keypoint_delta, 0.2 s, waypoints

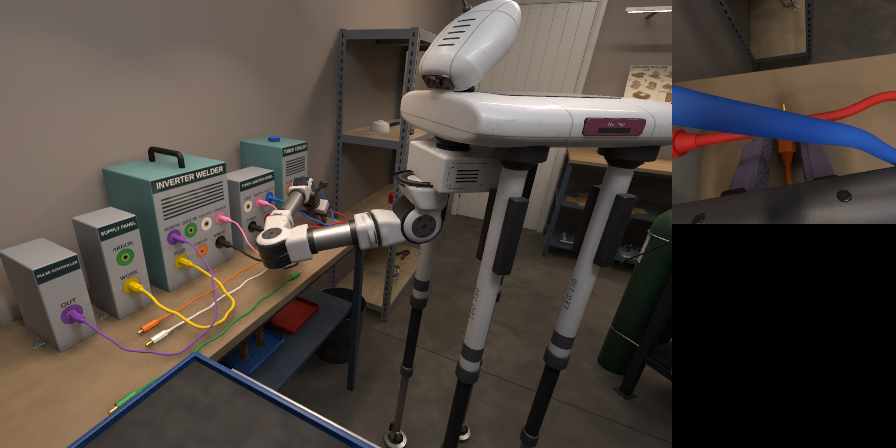R -41 537 1310, 26 77 59, 92 -1 -39, 24. Base. Camera 558, 1 39 92, 100 -3 0

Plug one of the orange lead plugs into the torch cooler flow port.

R500500500522500491478501510
